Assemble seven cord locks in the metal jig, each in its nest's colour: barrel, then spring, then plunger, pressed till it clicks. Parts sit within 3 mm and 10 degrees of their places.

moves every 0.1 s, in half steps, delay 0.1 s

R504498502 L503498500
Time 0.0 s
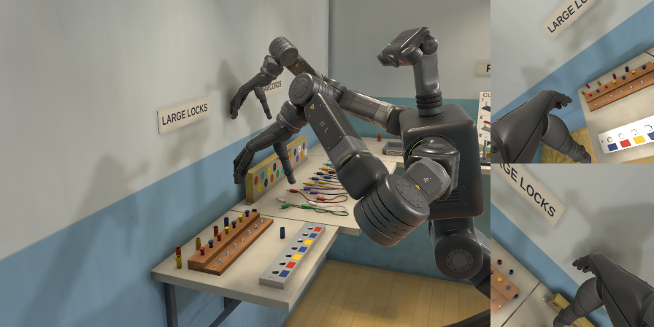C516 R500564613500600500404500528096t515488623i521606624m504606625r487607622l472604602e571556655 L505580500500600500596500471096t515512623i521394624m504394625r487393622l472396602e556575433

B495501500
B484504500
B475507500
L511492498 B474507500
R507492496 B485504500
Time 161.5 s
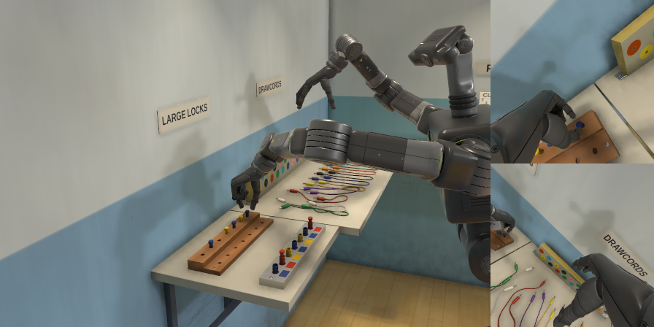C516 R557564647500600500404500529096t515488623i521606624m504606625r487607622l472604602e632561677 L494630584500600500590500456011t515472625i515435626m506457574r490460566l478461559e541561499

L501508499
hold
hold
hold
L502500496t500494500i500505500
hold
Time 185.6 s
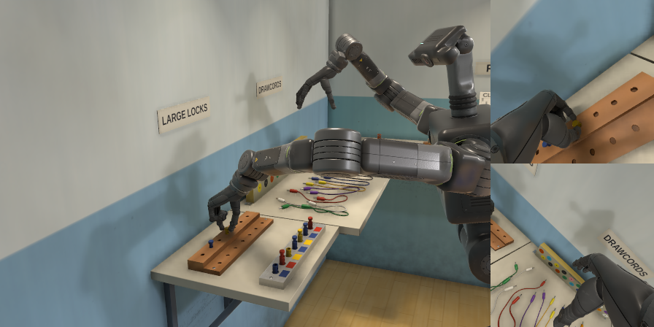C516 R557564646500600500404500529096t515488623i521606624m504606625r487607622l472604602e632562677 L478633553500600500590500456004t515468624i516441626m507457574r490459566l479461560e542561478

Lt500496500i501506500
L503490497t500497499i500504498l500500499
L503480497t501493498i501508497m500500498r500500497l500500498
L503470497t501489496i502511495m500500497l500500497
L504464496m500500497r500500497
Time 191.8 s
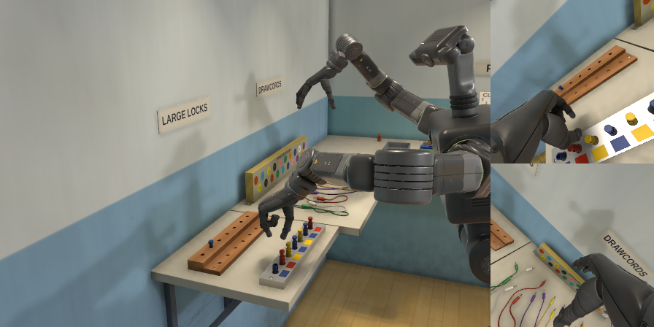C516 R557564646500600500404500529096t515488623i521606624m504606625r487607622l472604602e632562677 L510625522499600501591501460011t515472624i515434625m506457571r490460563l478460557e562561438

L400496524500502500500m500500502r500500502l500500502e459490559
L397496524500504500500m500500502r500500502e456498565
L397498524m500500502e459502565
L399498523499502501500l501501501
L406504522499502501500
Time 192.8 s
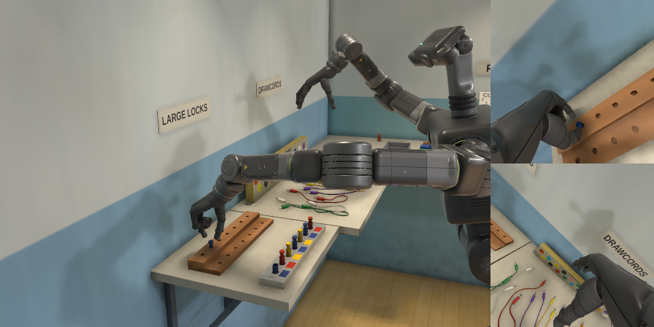C516 R557564646500600500404500529096t515488623i521606624m504606625r487607622l472604602e632562677 L469629533501600500590499457011t515472624i515435625m506457574r490460566l479461560e544564466

L503514497
L501506499
L501502499500502500500
Le500498503
hold
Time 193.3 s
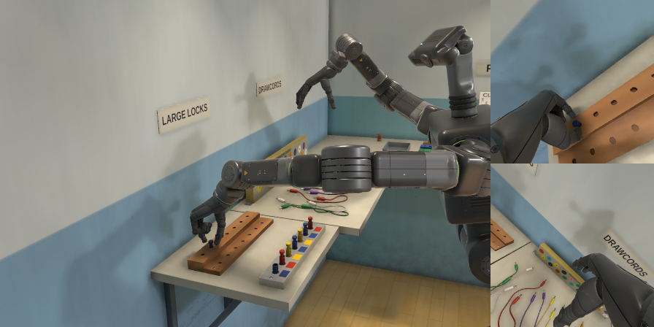C516 R557564646500600500404500529096t515488623i521606624m504606625r487607622l472604602e632562677 L469632533500600500590500456011t515472624i515435625m506457574r490460566l479461560e544566466

hold
hold
L501500499t500495500i500504500
hold
Lt500495500i500504500
L503498500t500495500i500504500
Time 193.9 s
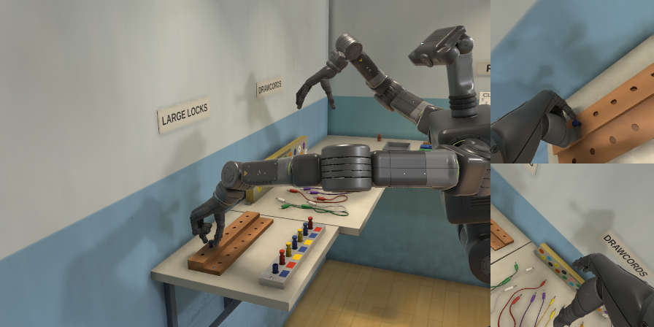C516 R557564646500600500404500529096t515488623i521606624m504606625r487607622l472604602e632562677 L468633532500600500590500456005t515468624i516438625m506457574r490460566l479461560e544566466

Lt499496500i500504500
Lt499495500i500504500
L501490499t500498499i500502499
L501480499t501494498i501506498m500500499r500500499l500500499
L501468499t502490496i502510496m500500497r500500497l500500497
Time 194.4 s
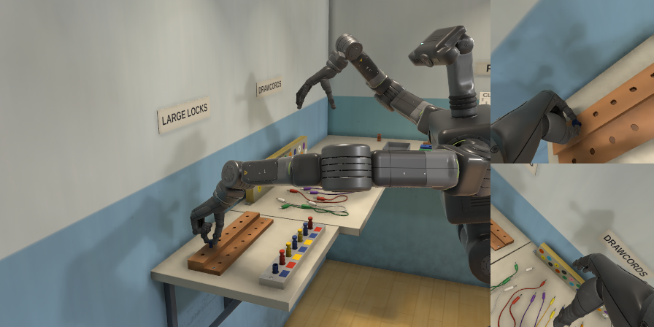C516 R557564646500600500404500529096t515488623i521606624m504606625r487607622l472604602e632562677 L469632533500600500590500456001t515465625i516440625m506457574r490460566l479461560e544566466

L504464496t502489496l501500497
L516468488t502489496i502511496m500500497r500500497
L532480476t501489497i501510497m500500497r500500497l501499497e518484464
L553490457501498501500m500500497e529484440
L572494442m500500497r500500497e541488421
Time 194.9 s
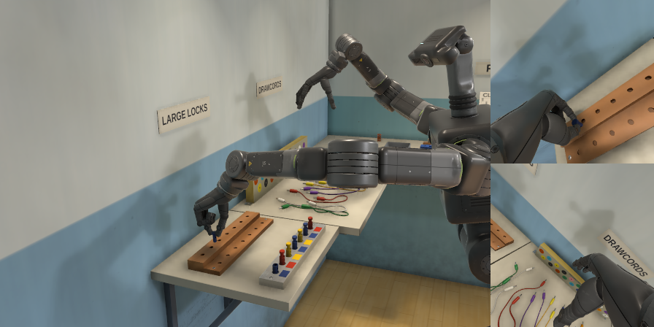C516 R557564646500600500404500529096t515488623i521606624m504606625r487607622l472604602e632562677 L473625529500600500590500456000t515464624i516441625m507457569r491460562l480461555e546562462

L585498433501498501500m500500497r500500497l500500498e552492412
L588498430
L588498430m500500497r499499497l500500498
L588500430500498500500
L586500431
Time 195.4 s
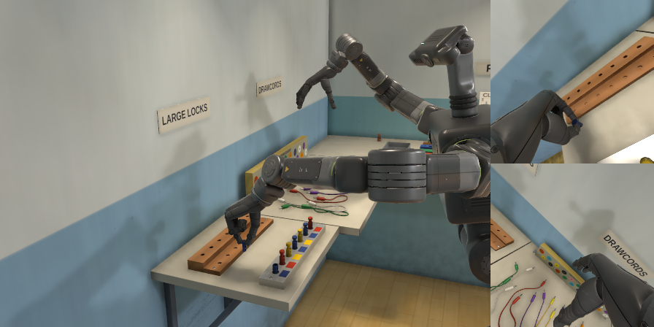C516 R557564646500600500404500529096t515488623i521606624m504606625r487607622l472604602e632562677 L494625512498600501590502457000t515464624i516441625m507456565r490460558l479460553e560562440

L580500437m500499498r500499499l500499499
L563500450500500500500
L544498468
L523502484m500499499r500498499l500499499
L509504495
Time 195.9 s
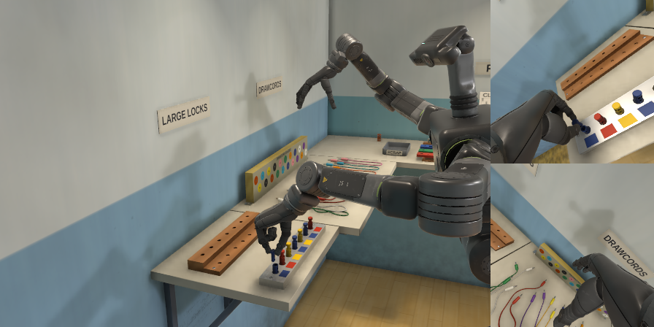C516 R557564646500600500404500529096t515488623i521606624m504606625r487607622l472604602e632562677 L509625500497600502591503458000t515464624i516441625m507455563r490459557l478459551e576569424

L501504499
hold
hold
hold
R503498500
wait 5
L501498501
hold
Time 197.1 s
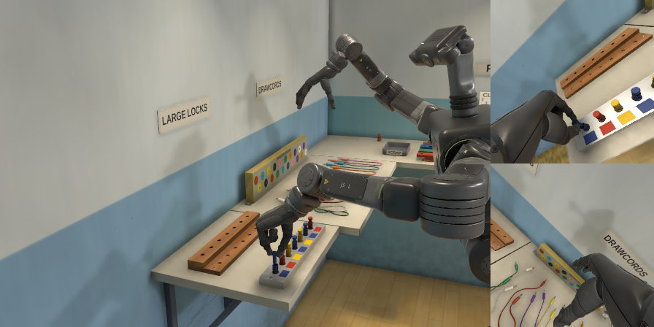C516 R557564646500600500404500529096t515488623i521606624m504606625r487607622l472604602e632562677 L509626499497600501591503458001t515464624i516441625m507455562r490457556l478458551e577570423

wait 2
L504498499
L507500499503500503500
L507502499
L504506499
L501508499
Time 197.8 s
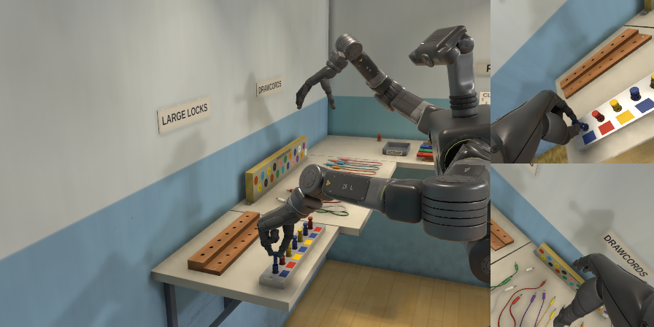C516 R557564646500600500404500529096t515488623i521606624m504606625r487607622l472604602e632562677 L510627500496600502591504458001t515464624i516441625m507455562r490457556l478458551e578570423

L500508500
L501508501
L503508500
L503510500e499498499
L501510499e497494500
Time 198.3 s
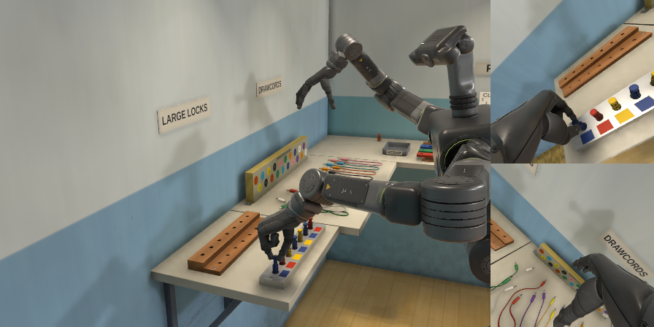C516 R557564646500600500404500529096t515488623i521606624m504606625r487607622l472604602e632562677 L510629500496600502591504458001t515464624i516441625m507455562r490457556l478458551e578571423

L501508499
L501508499
L503512500
L501514499
L501516499
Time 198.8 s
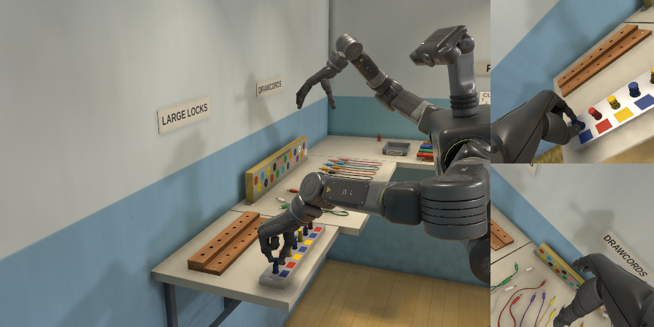C516 R557564646500600500404500529096t515488623i521606624m504606625r487607622l472604602e632562677 L510631500496600503591505458001t515463624i516441625m507455562r490457556l478458551e577570423

hold
Lt503490497
hold
hold
L503504497t501495499i501505499
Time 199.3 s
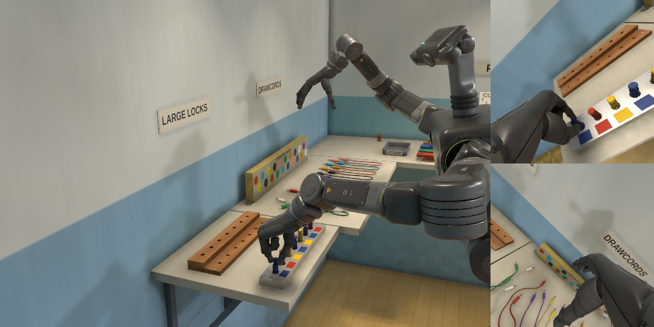C516 R557564646500600500404500529096t515488623i521606624m504606625r487607622l472604602e632562677 L510631500495600503591505458000t515463624i516441625m507455562r490457556l478458551e577570423

L503496497t499500500i500500501
L503496497t500501500i500499500
Lt500502500i500499500
Lt500502500i500498499
Lt500502500
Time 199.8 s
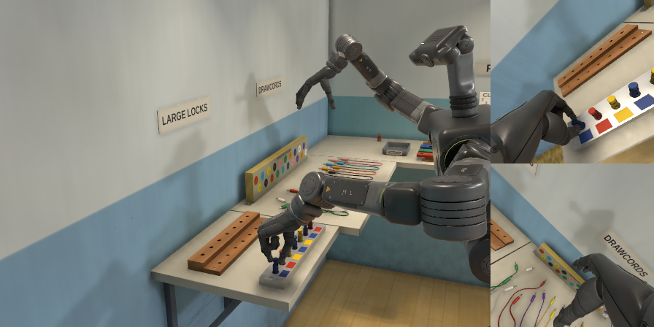C516 R557564646500600500404500529096t515488623i521606624m504606625r487607622l472604602e632562677 L510631500496600502591504458003t515465624i516439626m507455562r490457556l478458551e578570423

L501492499t500502500
L500484500t500503500m500501504r500501504l500501503
L501478499
L503478497497502497500m500501508r500502507l501502506
L503484497497504494500m499500505l500501503
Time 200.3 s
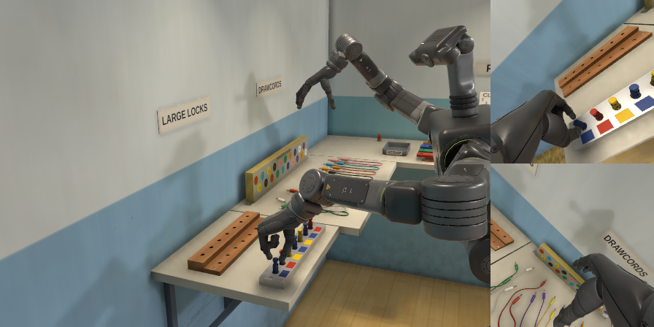C516 R557564646500600500404500529096t515488623i521606624m504606625r487607622l472604602e632562677 L510629499496600502591504458007t515469624i516437625m507456565r490458559l478459553e578570423

L502490496497504494500m499500504r499500503
L502496496497502497500m500500502r500500502l500500502
Li499500500m500500502r500500502
Lm500500502
Lm500500502r500500502l501500502
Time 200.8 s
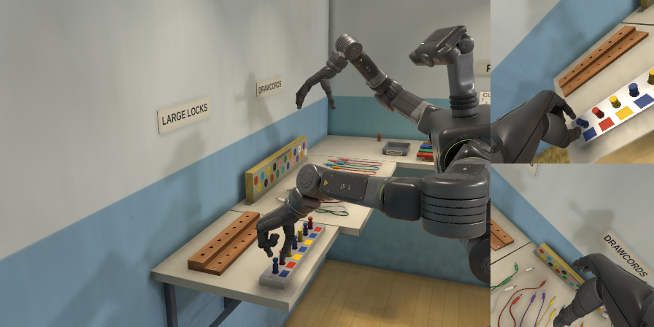C516 R557564646500600500404500529096t515488623i521606624m504606625r487607622l472604602e632562677 L510627498500600500590500456007t515469624i515437625m506456572r490459565l478460558e578569423

Lm500500502r500501501
Lt500495500i500504500m500500502
L501500501
Lt500495500i500504500
L501500499t500495500i500505500
L501502499t500496500
L501506499t500496500i500505500
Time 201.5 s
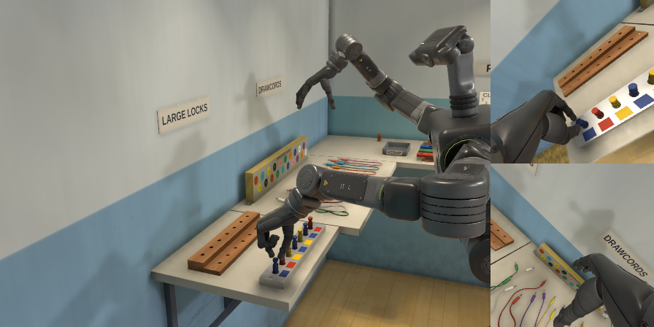C516 R557564646500600500404500529096t515488623i521606624m504606625r487607622l472604602e632562677 L510627499500600500590500456000t515463624i516442625m506456574r490460566l479460559e577569423

L501510501t500495500i501505500
L501512501i501505500
L504518499t501497499i501503499m500500499
L504522499t501490497i501509497m500500497r500500498l500500498
L506526497t501486495i502512495r500500497
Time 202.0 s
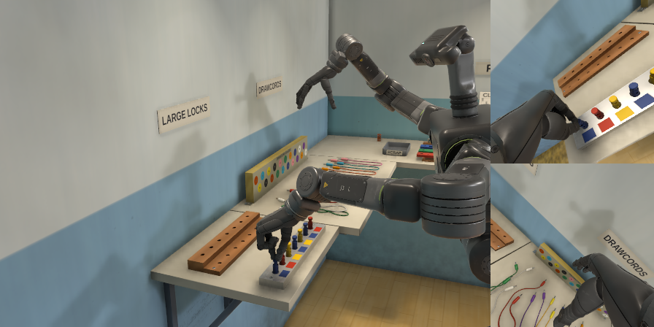C516 R557564646500600500404500529096t515488623i521606624m504606625r487607622l472604602e632562677 L510628499498600501590502456000t515460625i517448626m506456574r490460566l479460559e577570423

L504526496499500496500m500500497l501500497
L506526497m500500497r500500497
Lm500500497r500500497l501500498
hold
Lm500500497r500500497l500500498
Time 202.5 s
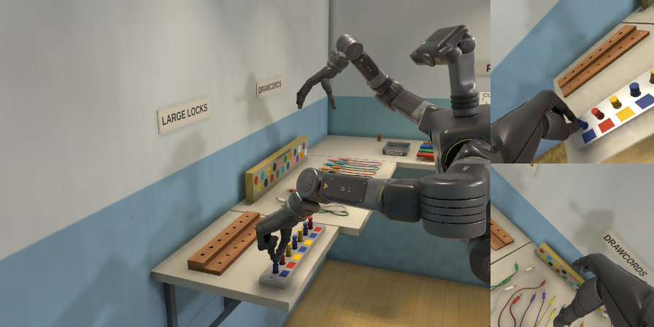C516 R557564646500600500404500529096t515488623i521606624m504606625r487607622l472604602e632562677 L509629499498600501590502456000t515459625i517448625m506456569r490460561l479460556e577570423

hold
L507524496m500500497r500499497l500500498
L507518496
L507510496m500500497r500499498l500499498
L506496497
L507486502m500499498r499499499
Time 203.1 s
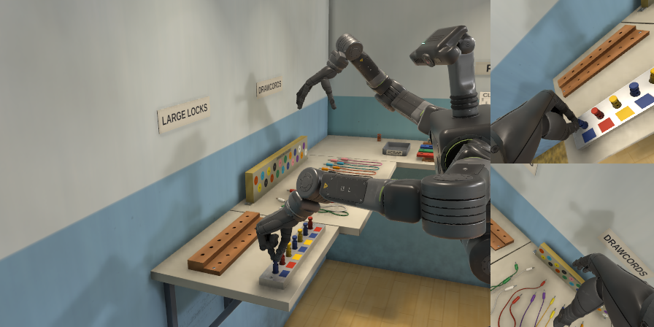C516 R557564646500600500404500529096t515488623i521606624m504606625r487607622l472604602e632562677 L510629499499600501590502456000t515458624i517448625m506456565r491459558l479460553e577570423

L512482516l500499499
L519484532r499499499e487484512
L525490545r500499499l500499499e478480518
L526496549r500498499e474480522
L520502536
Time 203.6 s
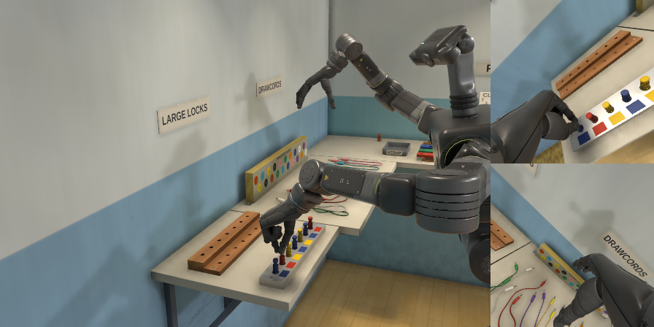C516 R557563646500600500404500529096t515488623i521606624m504606625r487607622l472604602e632561677 L513626504500600500590500456000t514458624i517448625m506455563r490458556l478458551e575567425

L509506516
L503508503
L501510499t501495499i501505499m500500499
L501514499t501496499i501504499m500500502r500501501l501501501
L501516499t501496498m500501503r500501503l501501502
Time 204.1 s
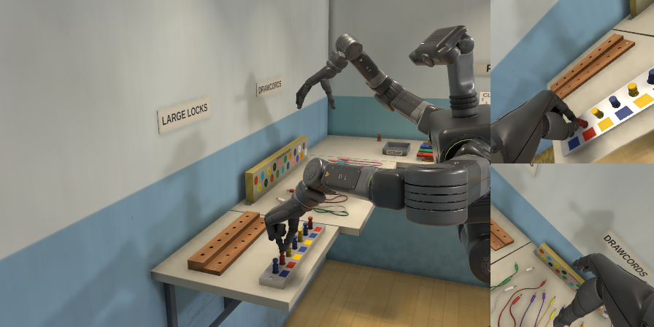C516 R557564646500600500404500529096t515488623i521606624m504606625r487607622l472604602e632562677 L515628509500600500590500456000t514458624i517448626m506455563r490457556l478458551e572566428

L503522497t501496498i501503499m500501504r500501504l501501503
L503526497t501498499i500498501m500501505r500501505l500501504
L504528496t500497499m500500506r500501505l500501505
L504528496t500496499m500500506r500501504l500501504
Lr500501503
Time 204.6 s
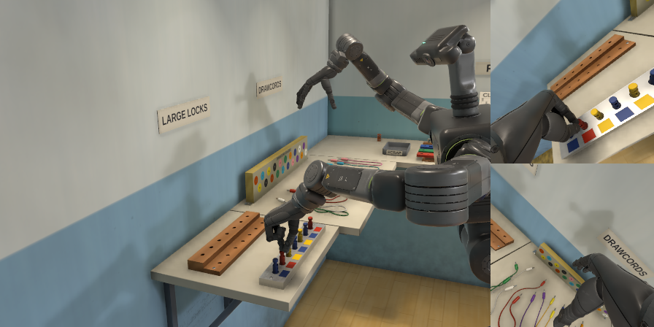C516 R557564646500600500404500529096t515488623i521606624m504606625r487607622l472604602e632562677 L515628509498600501590502456000t515462625i518451625m506456569r490459562l478460556e572567428

Lm500500502l501500502
L506528495m500500501r500500502
Ll500500501
Lm500500501
hold
L506522495i500496501
L506514495t500496499
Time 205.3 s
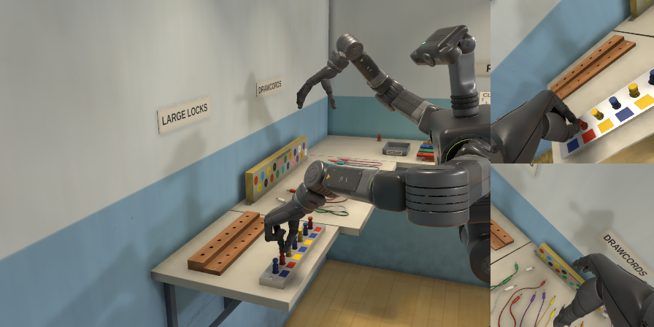C516 R557564646500600500404500529096t515488623i521606624m504606625r487607622l472604602e632562677 L515628509498600501590502456000t514462625i518451625m506456574r490459566l478461559e572567427

L504502496
L504488499
L509484513
L516484529
L524492543t500497499e475478523
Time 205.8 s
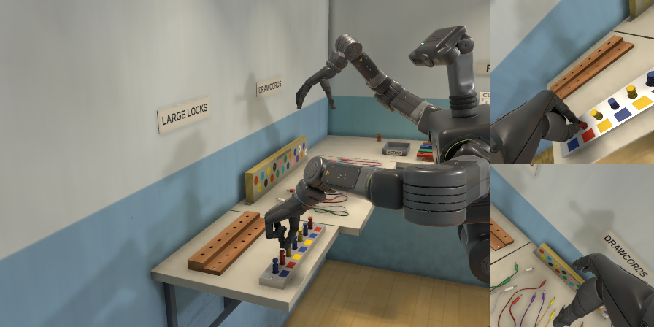C516 R557564646500600500404500529096t515488623i521606624m504606625r487607622l472604602e631562677 L516626511500600500590500456000t514461625i518450625m506456574r490459566l478461559e572566428

L526496549
L518500538i500499500
L511506517t501496499
L503508503m500500499
L501510499t500497499
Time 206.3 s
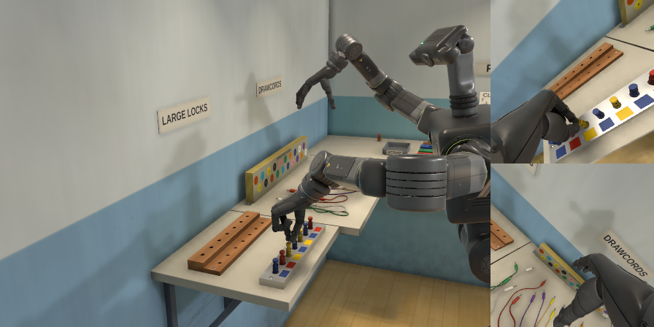C516 R557564646500600500404500529096t515488623i521606624m504606625r487607622l472604602e632561677 L520627519500600500590500456000t514461625i518450625m506456574r490459566l478461559e566563433

L501514499t500497499
L501516499m500500501
L503520497m500500501
L503524497
L504526496
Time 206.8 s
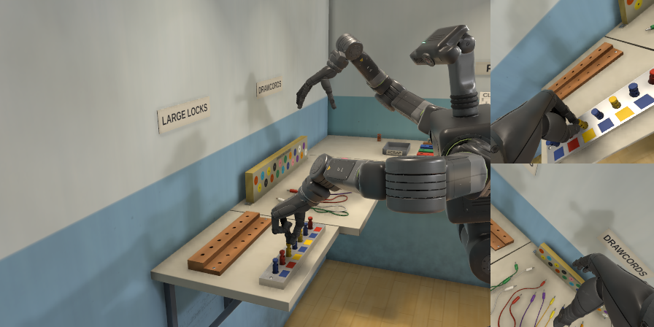C516 R557564646500600500404500529096t515488623i521606624m504606625r487607622l472604602e632561677 L520628520499600501590502456000t514463625i518452625m506456574r490459566l478461559e565564434

L503528494
L505528493m500500499
Lt501493498i500497500
L507518493t501491498i500499500r500500499l501500499
L507508493m500500499
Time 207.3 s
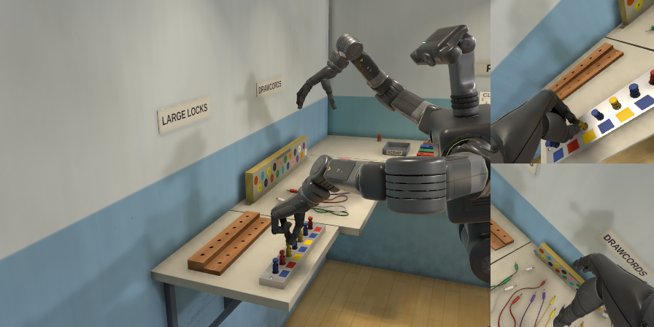C516 R557564646500600500404500529096t515488623i521606624m504606625r487607622l472604602e632562677 L520628520498600501590502456000t514463625i518453624m506456573r490459566l478461559e565564434

L505498493r500500498
L503488494t501494499i499497501r500500499
L503488497t501495499i499497501m500500501r500500501
L503490500t501496499l500500501
Lt501487496i501509497m500500499r500500499l500500499
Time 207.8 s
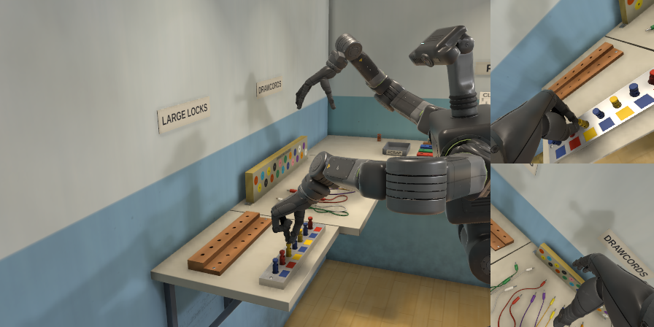C516 R557564646500600500404500529096t515488623i521606624m504606625r487607622l472604602e632562677 L520627519500600500590500456000t514460625i517448626m506456573r490460565l479461558e566564433

Lt502486495i502512495m500500497r500500497l500500497
hold
Lt502490497i501509497m500500497r500500497
L501504499t502495498i500504498m500500497r500500497l501499498
L501510499t501496498m500500497l500499498
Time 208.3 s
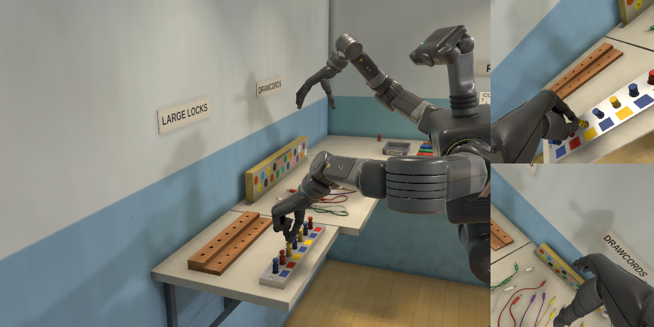C516 R557564646500600500404500529096t515488623i521606624m504606625r487607622l472604602e632561677 L520627519500600500590500456000t514458624i517448626m506456569r490460561l479461556e566563433

L501516499t501496499i500503499r500499499l500499499e494502503
L500520500t501499499i500497500m500500502r500499502l500500502e494500503
L501526499t501497499i500497501m500500504r500500504l500501503e494502505
L504532496t501497499i500496501m500500505r500500504l500501504
L505534493t501495499i500497501
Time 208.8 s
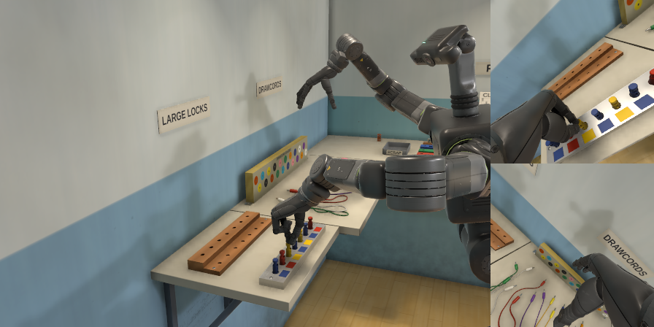C516 R557564646500600500404500529096t515488623i521606624m504606625r487607622l472604602e632561677 L520628520498600501590502456000t513463625i518452625m506456570r490459563l479460556e565563434

L505538493i500496501m500500502
Lt501495498r500500501
Lt501494498
Lt502485497i500502499m500500498r500500499l501500499
Lt502489497i500498500
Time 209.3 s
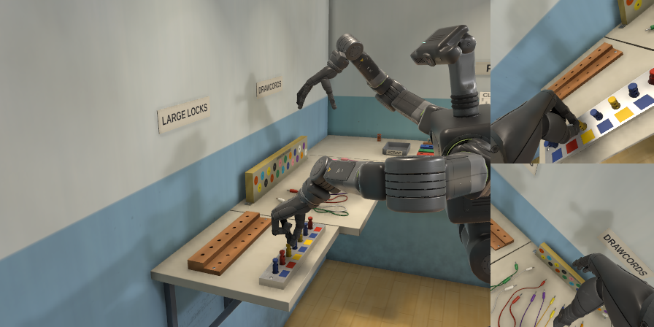C516 R557564647500600500404500529096t515488623i521606624m504606625r487607622l472604602e632562677 L520629520498600502590502456000t513464625i518455623m506456573r490459565l478461558e565564434

Lt502484496i500502499m500500498r500500498l500500498
L503526492t503485496m500500498r499500497l500500498
L503516494m500500497
L503504497t503485496r500499498l500499498
L501494499t503484496i500503499m500500498r500499498
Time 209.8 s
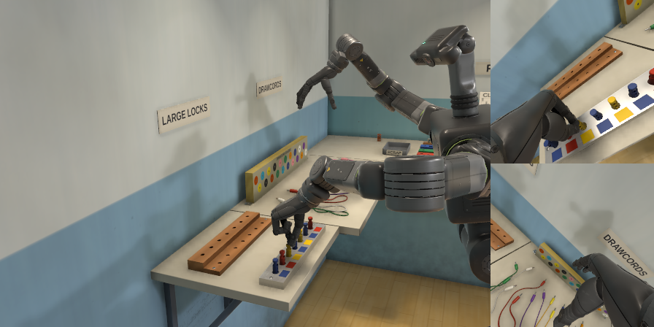C516 R557564646500600500404500529096t515488623i521606624m504606625r487607622l472604602e632562677 L520629520499600501590501456000t512463626i518455624m506456569r490459561l479460556e565564434

L501486501
Lt503495499i499496501r499500500
Lm500500503r500501503l501501502
Lm500500504r500501504l501501503
L501498499m500500505r500501504l501501504
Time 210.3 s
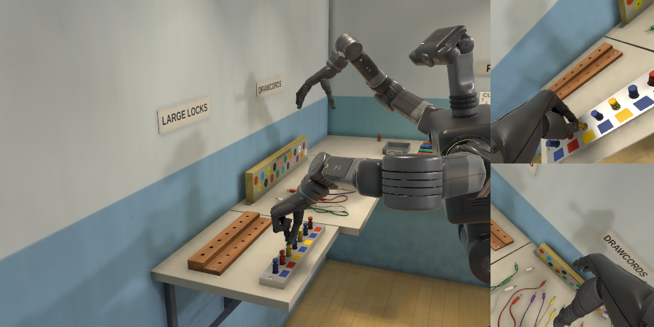C516 R557564646500600500404500529096t515488623i521606624m504606625r487607622l472604602e632561677 L520628520500600500590500456000t513461626i517451625m506456569r490459562l479460556e565563435

Lr500500503
Lm500500502l500500502
Lr500500501l500500501
L499500499m500500501
hold
hold
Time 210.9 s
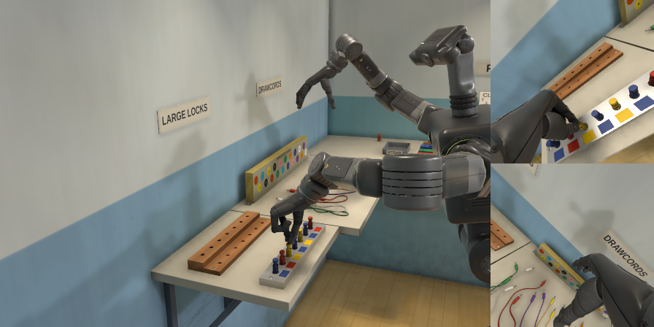C516 R557564646500600500404500529096t515488623i521606624m504606625r487607622l472604602e632561677 L520628520500600500590500456000t513461626i517451625m506456574r490460566l479461559e565563435

Lt502496499i500498501
L503498500
hold
L503496500t502498499i500499500
L501488499t502505500i499492501
L502476496t502515500i498482501
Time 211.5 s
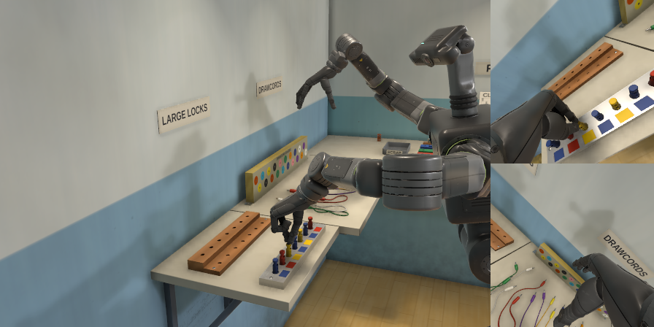C516 R557564646500600500404500529096t515488623i521606624m504606625r487607622l472604602e632561677 L520628520500600500590500456000t513460625i517449626m506456574r490460566l479461559e564563435

L503460489t502520499i498478501
L507446478t500515499i498482499
L513436455t500508499
L518432440
L518434434i500499499
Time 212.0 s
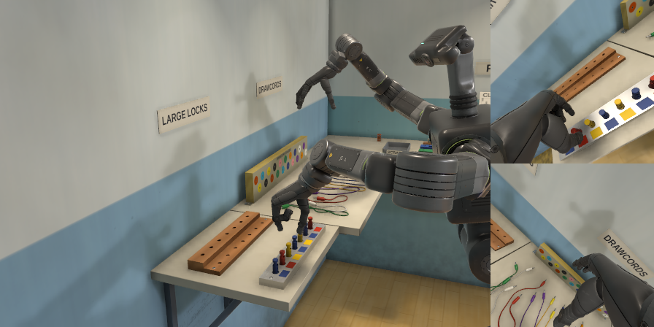C516 R557564646500600500404500529096t515488623i521606624m504606625r487607622l472604602e632561677 L521617516500600500590500456023t515479624i515427626m506456574r490460566l479461559e570562430

L517444441
L511460462
L506474480
L503486494
L501494499
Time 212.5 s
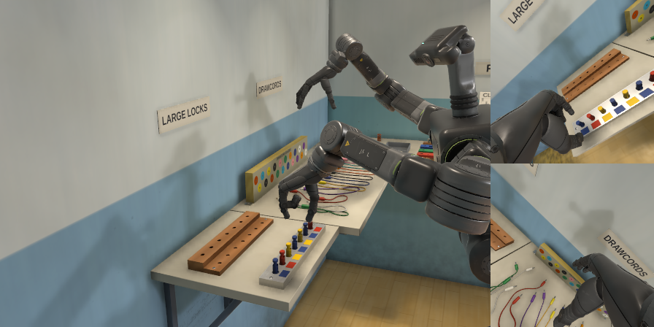C516 R557564646500600500404500529096t515488623i521606624m504606625r487607622l472604602e632562677 L524605503500600500590500456024t515480624i515426625m506456574r490460566l479461559e581566422

hold
hold
hold
hold
hold
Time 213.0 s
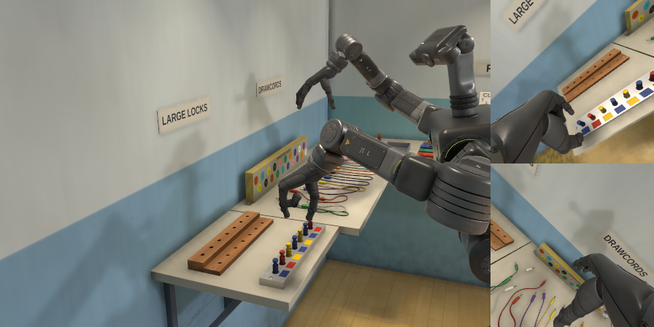C516 R557564646500600500404500529096t515488623i521606624m504606625r487607622l472604602e632562677 L524604503500600500590500456024t515480624i515426625m506456574r490460566l479461559e581566422

hold
hold
hold
hold
hold
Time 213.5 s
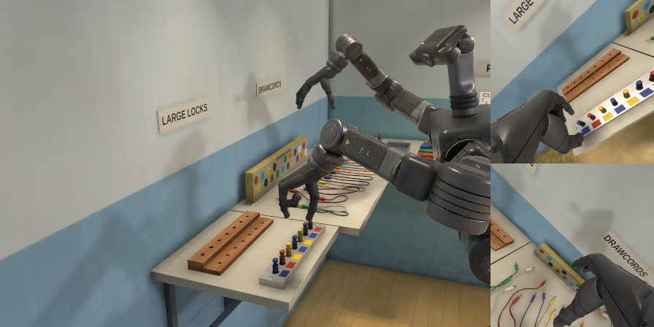C516 R557564646500600500404500529096t515488623i521606624m504606625r487607622l472604602e632562677 L524604503500600500590500456024t515480624i515426625m506456574r490460566l479461559e581566422

done
